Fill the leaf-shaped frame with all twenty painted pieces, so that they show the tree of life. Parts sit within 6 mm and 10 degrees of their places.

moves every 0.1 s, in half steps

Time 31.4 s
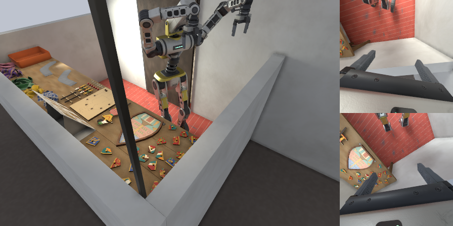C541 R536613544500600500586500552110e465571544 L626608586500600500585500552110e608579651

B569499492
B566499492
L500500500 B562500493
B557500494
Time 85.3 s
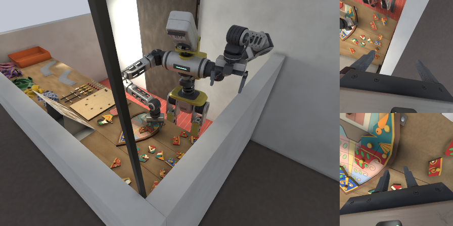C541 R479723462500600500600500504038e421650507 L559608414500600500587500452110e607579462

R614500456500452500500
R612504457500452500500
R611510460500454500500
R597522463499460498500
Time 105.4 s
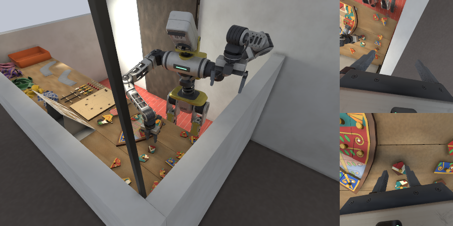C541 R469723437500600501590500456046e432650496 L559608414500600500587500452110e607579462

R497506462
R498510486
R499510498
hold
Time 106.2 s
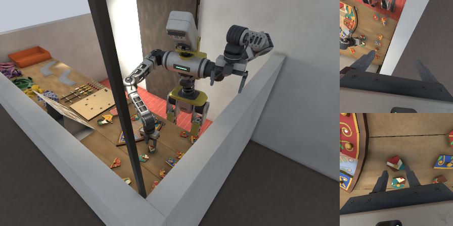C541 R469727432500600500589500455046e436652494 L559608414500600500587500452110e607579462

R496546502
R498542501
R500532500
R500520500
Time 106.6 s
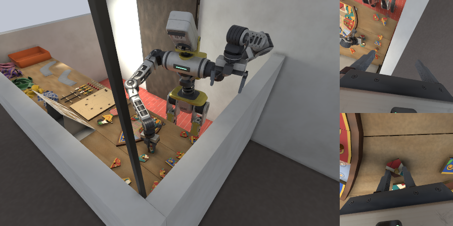C541 R469735432500600500589500455032e438657494 L559608414500600500587500452110e607579462

R500510500
hold
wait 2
R499500498500502500468
hold
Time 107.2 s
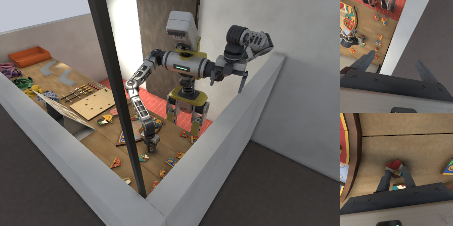C541 R468736432500600500589500454027e439657494 L559608414500600500587500452110e607579462

R500500500
hold
R500490500
R500474500
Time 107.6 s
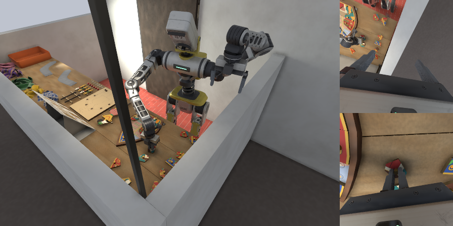C541 R469735432500600500589500454011e438657494 L559608414500600500587500452110e607579462

R498454520500494500500
R493438555500486500500
R485442589500480500500
R483466614502474499500
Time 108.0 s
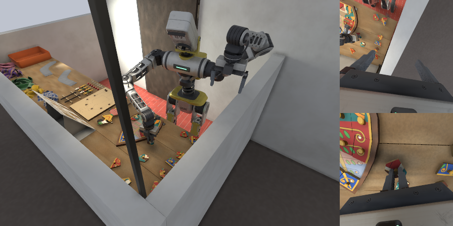C541 R467724443499600499593500462011e427650500 L559608414500600500587500452110e607579462

R483488629502470499500e425474575
R482498633502470499500e434480580
R482500633502470499500
R482502633503468501500
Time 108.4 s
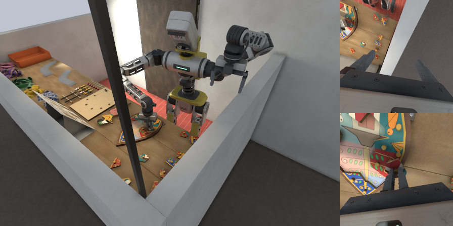C541 R463722470500600499599500483011e413646517 L559608414500600500587500452110e607579462

R484504626503470501500
R484506613502474499500
R490510584502480499500
R494518548
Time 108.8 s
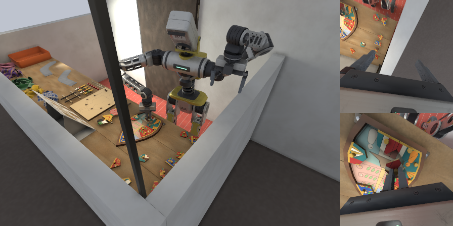C541 R460724493500600499600500502011e405645534 L559608415500600500587500452110e607579462

R498522520501496502500
R499520507
R498512501
hold
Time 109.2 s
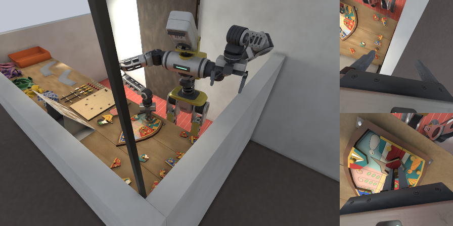C541 R460727496499600500600501504011e405647535 L559608414500600500587500452110e607579462

R500502500
hold
hold
R502508499499496498500
R503516501499494498500
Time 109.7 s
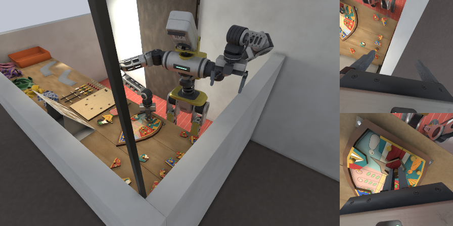C541 R460728496500600499600500505011e405647536 L559608414500600500587500452110e607579462

R501524502
R501526502
R503520501
R507514501
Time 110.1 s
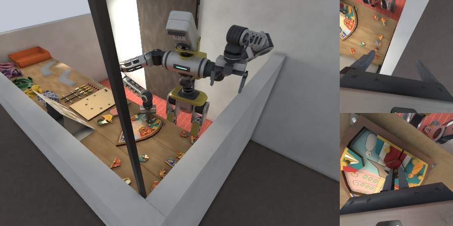C541 R460733496500600500600500506011e406650535 L559608414500600500587500452110e607579462

hold
hold
hold
R503500501502500499517
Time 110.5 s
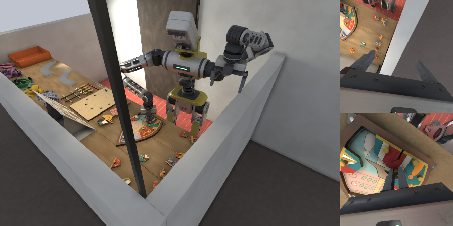C541 R460734496500600499600500506011e406650534 L559608414500600500587500452110e607579462

hold
hold
hold
R499492498
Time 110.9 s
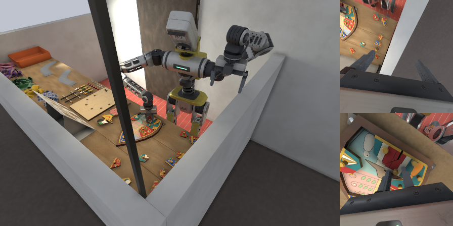C541 R461734496500600500600500506028e406651534 L559608414500600500587500452110e607579462

R499476498
R499460481498502501500
R498448449497504499500
R497454415496506500510
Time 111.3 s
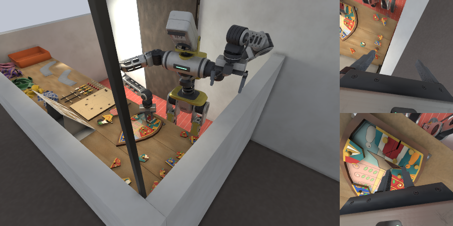C541 R460725489500600498600500504029e406647532 L559608415500600500587500452110e607579462

R497476389494508500500
R496494378494510500500e532498426
R495500374494510500500e534496427
R494500372494510500500
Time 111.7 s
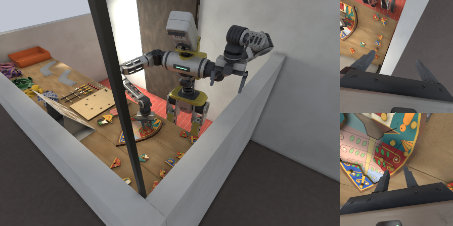C541 R459723463500600494600500497038e412645518 L559608414500600500587500452110e607579462

R497500373491510499500
R497500373491510499500
R495500374492510501500
R495504374492510501500
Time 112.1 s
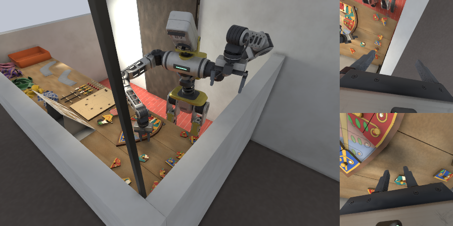C541 R459723436499599489599500490038e423647503 L559608414500600500587500452110e607579462

R494512377492510501500
R495526396494508500500
R497546425494506502500
R497552456
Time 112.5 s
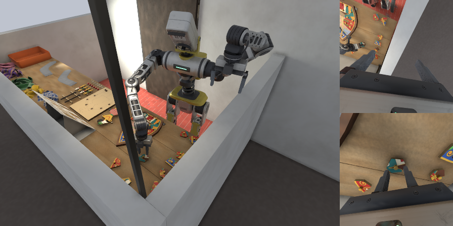C541 R458730416498599486599500484038e440653491 L559608414500600500587500452110e607579462

R497544482
R497530497
R498520501
R498512501
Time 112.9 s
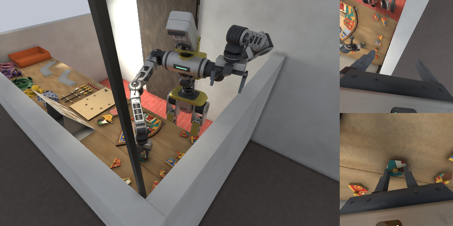C541 R458735415498599485599500484038e446657490 L559608414500600500587500452110e607579462

R500504500
hold
hold
R500500500500500500462
hold
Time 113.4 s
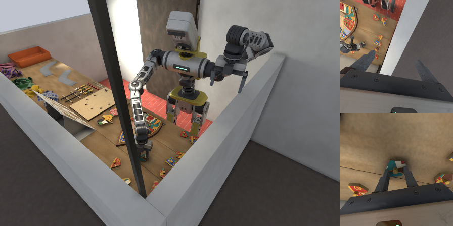C541 R458736415497599485599500485030e446657490 L559608414500600500587500452110e607579462

hold
hold
R500492500
R501476502
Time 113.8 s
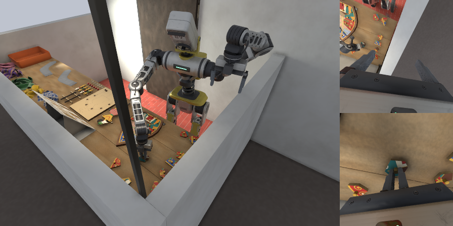C541 R458735415498599485599500485011e445657490 L559608414500600500587500452110e607579462

R496456517500504500500
R493442544500508500500
R489444572500514500500
R485462599502518499500
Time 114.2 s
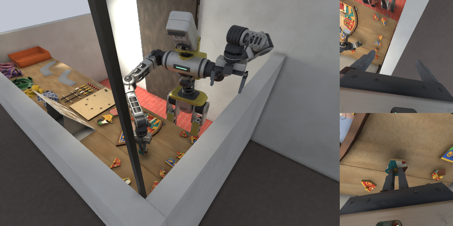C541 R457724423496599485598500479011e432650496 L559608414500600500587500452110e607579462

R483482620502522499500
R483496629502522499500
R483500629502522499500
R483502629502524499500
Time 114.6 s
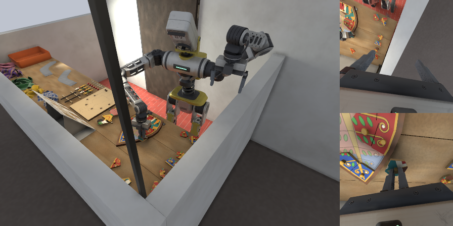C541 R453722449494599486593500464011e415646512 L559608414500600500587500452110e607579462

R483502629502524499500
R483504631502524499500
R483502629500524500500
R483502629500524500500
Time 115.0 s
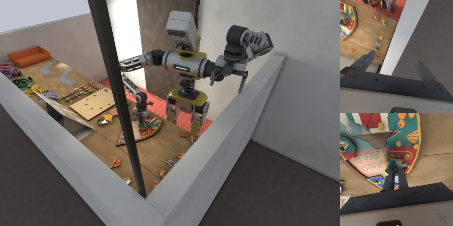C541 R449722476492599486585500448011e406645533 L559608414500600500587500452110e607579462

R484502622502522499500
R487506608503518501500
R489510583503514501500
R493516551500510500500
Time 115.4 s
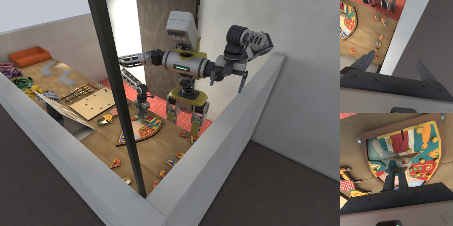C541 R446723499490599488577500437011e403645552 L559608415500600500587500452110e607579462

R497520523
R499520507
R498514501
hold
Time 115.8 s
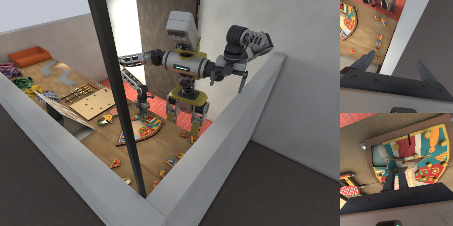C541 R446727502490599488576500435011e403646555 L559608414500600500587500452110e607579462

hold
R502500499
hold
R500504500
